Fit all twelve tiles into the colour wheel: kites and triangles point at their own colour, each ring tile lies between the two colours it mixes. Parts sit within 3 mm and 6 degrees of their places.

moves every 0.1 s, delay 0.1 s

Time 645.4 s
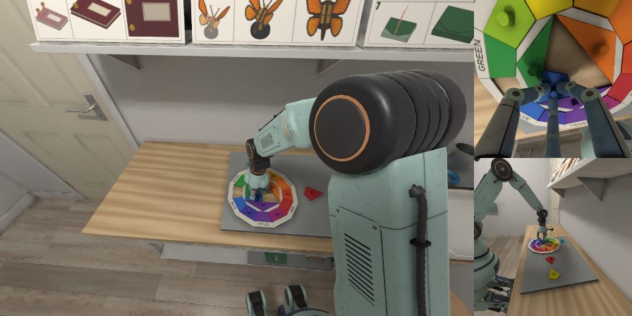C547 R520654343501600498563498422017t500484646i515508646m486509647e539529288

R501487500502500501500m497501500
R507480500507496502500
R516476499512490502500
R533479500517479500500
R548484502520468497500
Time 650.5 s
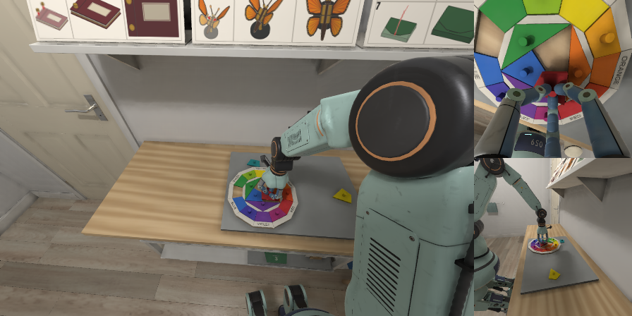C547 R534650342495600503600506492007t500488645i510505646m490506646e546524281

hold
hold
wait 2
R501501501498500499500
R502502501497499498500
R501503501
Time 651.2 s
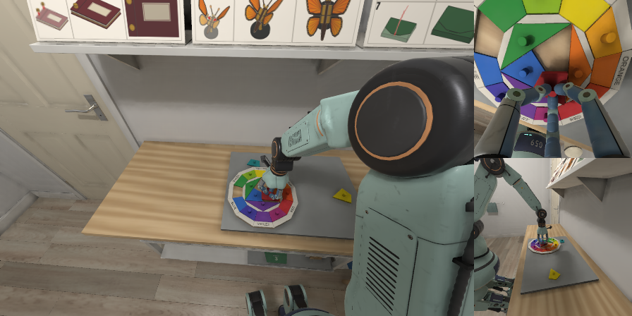C547 R535651342495600502600505492007t500488645i510505646m490506646e547524282

R500504500
R501504499
R501503499
R502502499
R502501499499500500500
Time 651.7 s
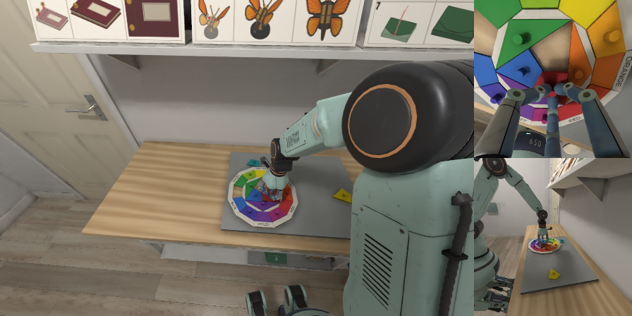C547 R535653342496600501600504493007t500488645i510505646m490506646e546525284

R501502500498500498500
R500503501498500497500
R499504501498500496500
R499504500498500496500
R499503500
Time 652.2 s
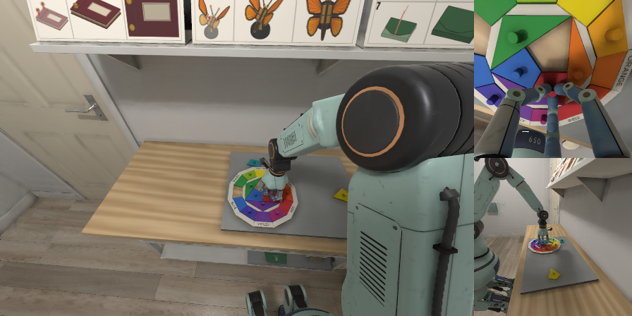C547 R536654341500600498600500493007t500488646i510505646m490505646e545527286

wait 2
Rt500507496i491495495m510494494
R500501500t500501500i499500500m501500500
Rt500498500i502501500m498501500
Rt500496500i503502500m497502500
R500500500t500489500i509505500m491505500
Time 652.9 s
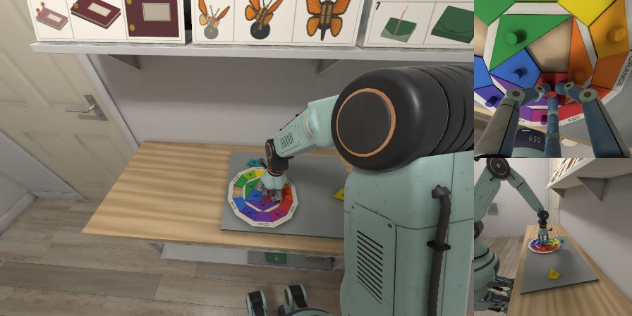C547 R536655342502600497600498493011t500486646i511507646m488507647e545527287

R500497500t500490500i510506500m490506500
R500492500i507504500m493504500
R501487500t500498500m498502500
R506480500504497501500t500500501
R514475499508493501500
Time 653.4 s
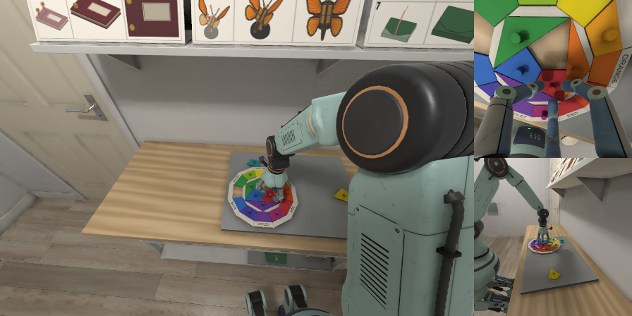C547 R536650342501600498600498493032t500476646i520512646m479512646e545526285

R528477499512485500500
R542484499515477498500
R553492500516472494500
R557498500514470490500
R560500501510468487500
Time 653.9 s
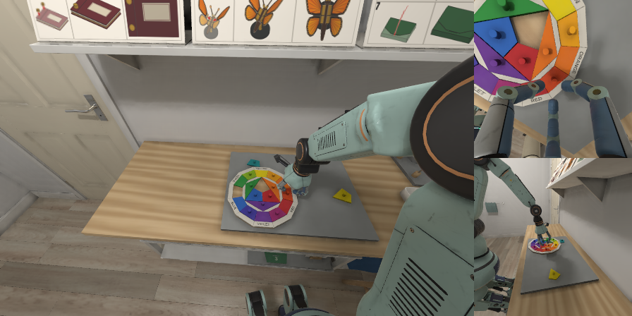C547 R557642342502597523595491530031t500476647i521512646m480512646e551517270

R560500501505469486500
R562500501500470485500
R561501502496470486500
R561502502491469488500
R560503503487470491500
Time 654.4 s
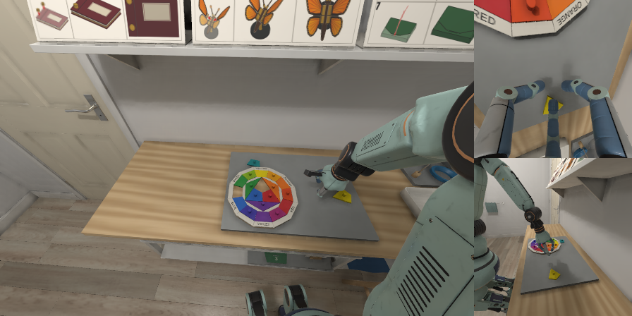C547 R589642343509595529559471576031t500476647i521512646m480512646e559518270

R555506503484473496500
R547510502483477500500
R534513502485483502500
R522514502487489503500
R510511501492495503500
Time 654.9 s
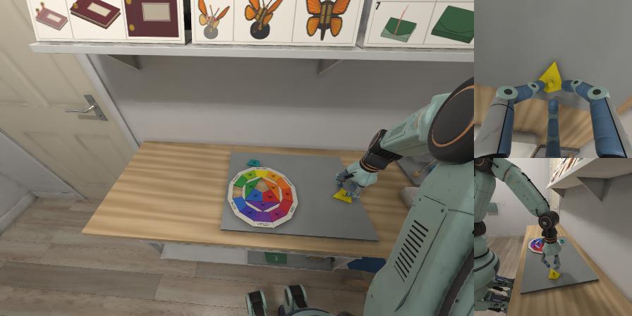C547 R613646343502600506520494598031t500476647i521512646m480512646e573527283

R503507501497498501500
R501504500499500500500
hold
hold
hold
hold
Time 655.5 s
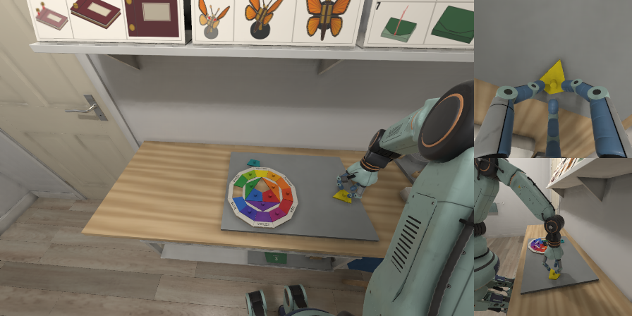C547 R615649343500600500517500599031t500476647i521512646m480512646e577532288

R500505501t500505500i497498501m504497500
R500510501
R500513501t500505500i496498500m504497500
R500514500t500505500i495497500m504497500
R500511500t500505500i495497500m504498500
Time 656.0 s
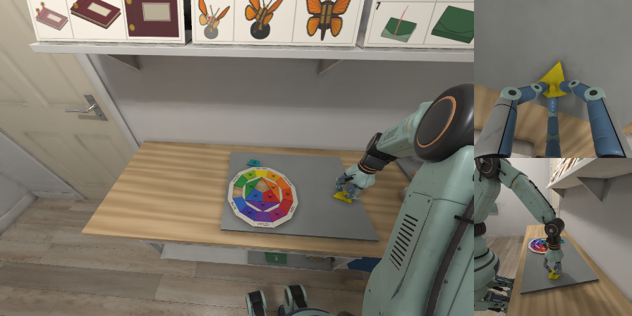C547 R615653344500600500517500599022t500482647i517510647m484510647e578533290

R500507500t500505500i495497500m504498500
Rt500505500i495497500m504498500
R500501500t500505500i495497500m504497500
Rt500501500i495497500m500499500
Rt500504498i496497498m504497498
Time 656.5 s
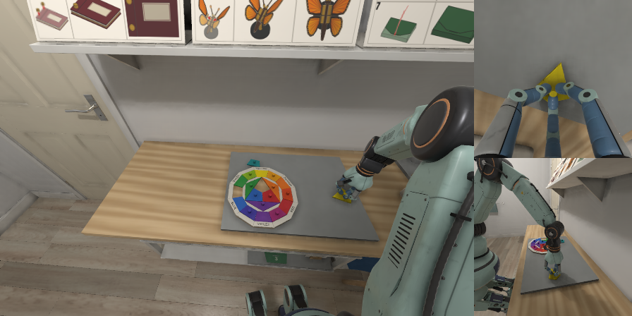C547 R615656344500600500517500599010t500488648i511506648m487507647e579535291

Rt500510494i488493492m512493492
Rt500513493i485492490m516491490
R500499500
R500495500
R500491500
R498485500500501500500
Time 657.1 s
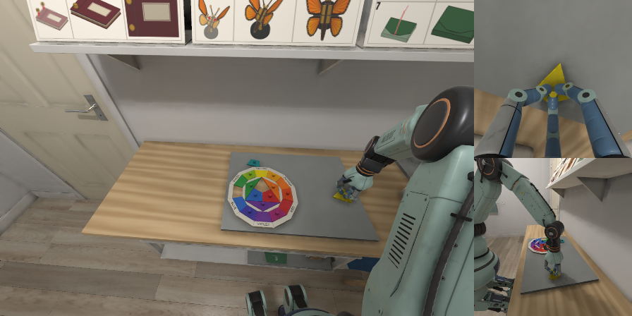C547 R615655344500600500517500599007t500489646i510506647m488507646e578535291

R494481501500504500500
R481480502500511500500
R467482505500519500500
R452488507500528500500
R442494507500534500500t500513493i484491489m516490490
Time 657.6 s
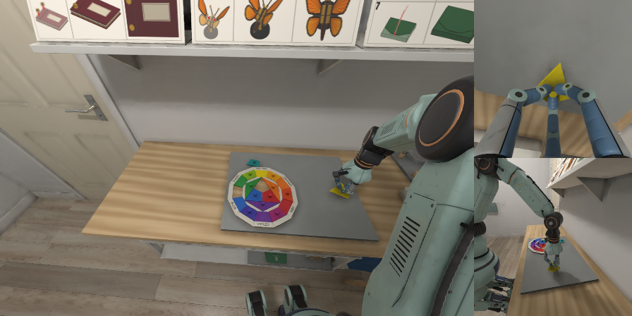C547 R607646345500600500533500594007t500489646i510506647m488507646e572529286

R437498508500536500500t500514492i482490488m518489488
R435500509500537500500t500516492i481489487m520488487
R435500508500538501500
R435500509500538501500
R436500509499538500500t500515491
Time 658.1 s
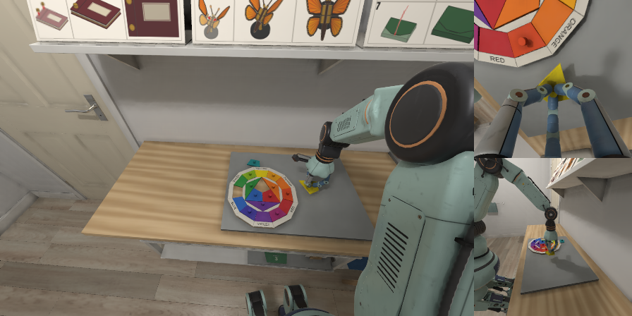C547 R573645349501600499585500553006t500490646i509505646m488507646e559526285

R436501509499538500500
R438502508498536500500
R442504507498534500500
R452507506498528500500
R465509505498521500500
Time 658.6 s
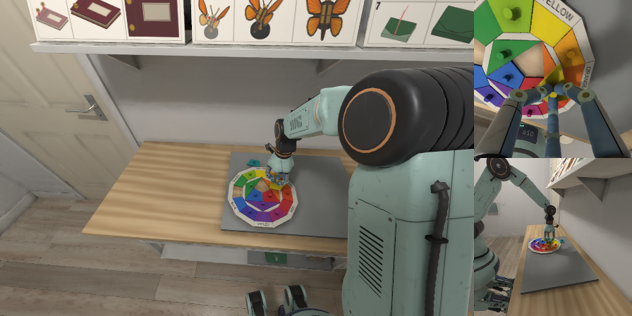C547 R539645353501600496599499488006t500490646i509505646m489507646e547529289

R479510503499513500500
R490509502499506501500t500513493i483491489m517490489
R496507501t500510495i486493492m515491492
R500505500
R501503500i486493491
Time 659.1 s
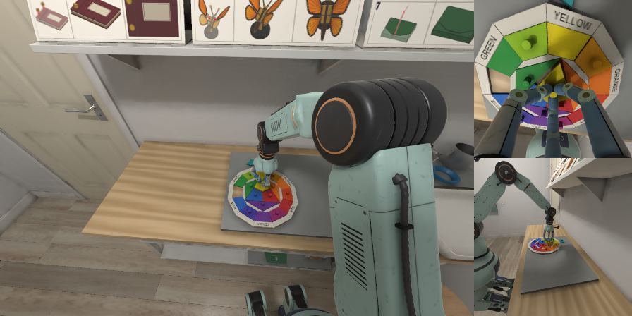C547 R528650355499600493594498466007t500490646i509506646m488507646e542533293

Rm515491491
hold
hold
hold
R499503500500502500500
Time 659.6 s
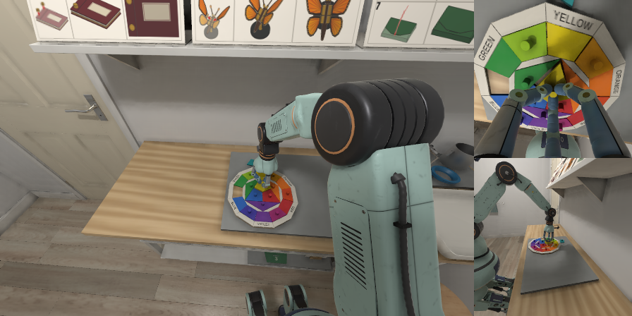C547 R529651355499600493594498466007t500490646i510506646m488507647e543533294

R499505500499504500500
R500504501
R500502502
R500501502
R500501503
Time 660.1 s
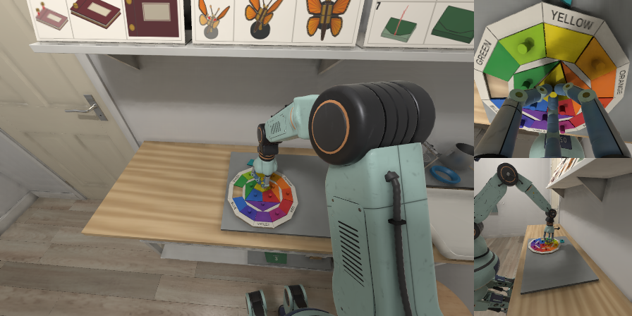C547 R528653355499600492593498463007t500490646i510506646m488507647e542535295

R500502502502500499500
R500504500504500499500
R500504498505500500500
R500503498505500500500
R500502499
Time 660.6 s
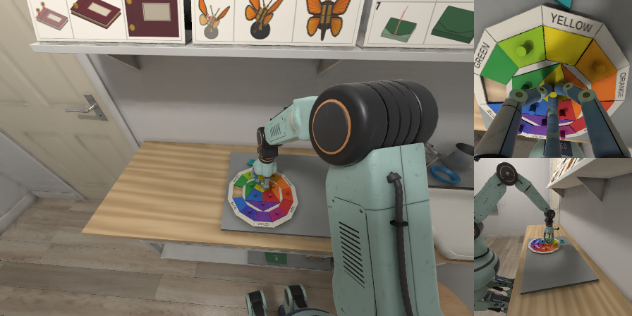C547 R528654356499600497593500463007t500490646i509506646m488507647e542534294

hold
R500501500
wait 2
Rt500505497i493496496m508495496
R500500500t500501500i499500500m501500500
Rt500498500i502501500m498501500
Rt500496500i503502500m496502500
R500500500t500489499i509505499m491505499
R500498500t500488500i510505500m491505500
R500492500t500492500i507504500m495503500
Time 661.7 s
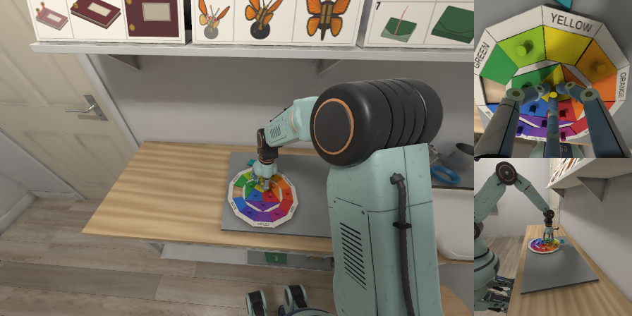C547 R528654355500600499593500463017t500484646i514508646m484509647e542533293

R500486501502499500500
R499480505509495501500
R498476510517490503500
R496479522523478501500
R494484536525466497500
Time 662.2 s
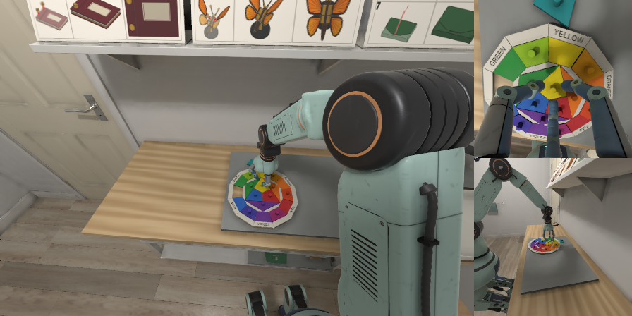C547 R528646358497599512595506471032t500476646i521512646m479512647e543527286

R492493546518460492500
R492501552509457487500
R493507551498459485500
R494510544489465486500
R495512532481475490500
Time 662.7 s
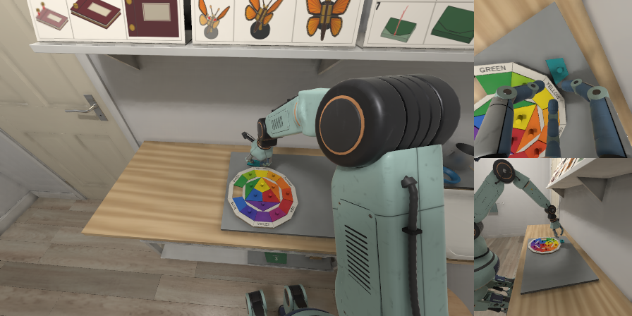C547 R524643383494595531590492542032t500476646i521512646m479512647e542534294

R497513521478484493500
R498511511484492496500
R499507503492497498500
R500503500497499499500
hold
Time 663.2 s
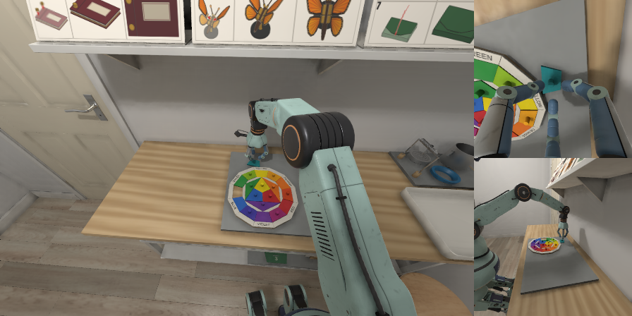C547 R523649392500600501574500568032t500476646i521512646m479512647e539556311

R500501501
R500501500
hold
hold
hold
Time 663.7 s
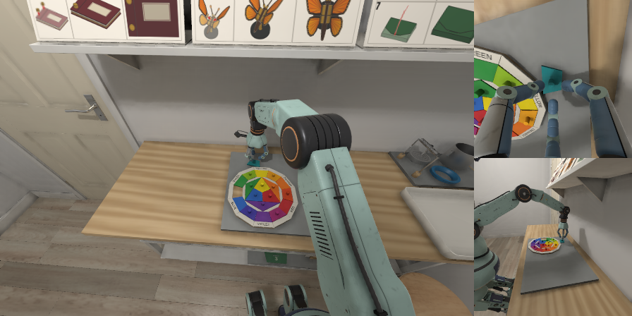C547 R523649392500600500574500568032t500476646i521512646m479512647e539557312

R499505499t500505500i496498500m504497500
R499510498
R499513498t500505500i496498500m504497500
R499513498t500505500i496497500m505497500
R500511499t500505500i496497500m505498500
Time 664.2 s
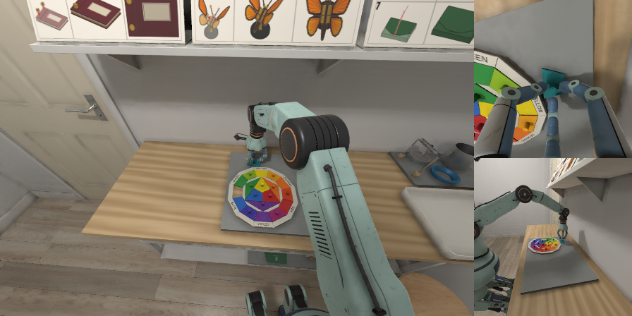C547 R522653391500600500574500568022t500482646i517510646m483510647e538558312

R500507499t500505500i496497500m505498500
R500503500t500505500i496498500m505497500
Rt500505500i496498500m505497500
Rt500505500i495498500m503498500
Rt500503498i495497497m505497497
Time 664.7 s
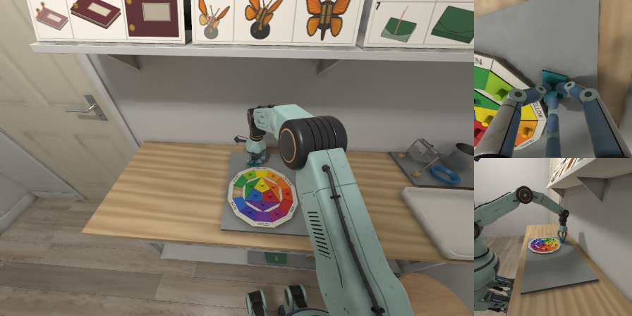C547 R522656391500600500574500568010t500488647i512507647m489507648e538559313

Rt500509494i488493492m513492491
Rt500511493i486491490m516491489
Ri486492492m515492491
R500496500t500510495i486493492m514492492
R500490500500501500500
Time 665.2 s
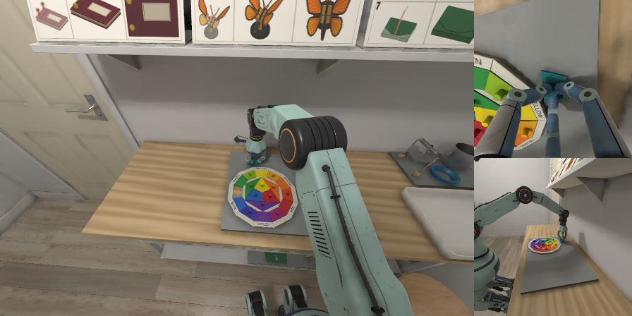C547 R522656391500600500574500568007t500489646i511506646m490506646e538559313

R499484499500502500500
R498480495500504500500
R493480486500512500500
R488483476500521500500
R482488466500531501500
